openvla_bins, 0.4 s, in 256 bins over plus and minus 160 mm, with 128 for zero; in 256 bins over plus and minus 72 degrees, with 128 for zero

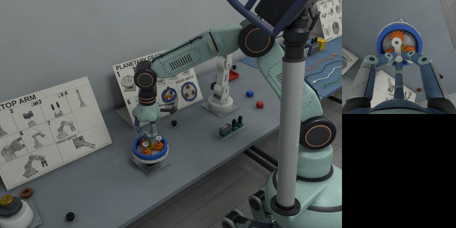R -80 79 1045, 0 82 58, -53 49 -69, 13, tips 0 -15 146, 12 7 146, -12 7 146. Base. Camera 1586, -1 -82 -58

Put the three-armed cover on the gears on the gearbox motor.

128 135 131 128 125 126 1 128 128 128 128 128 128 128 128 128 128 128 128
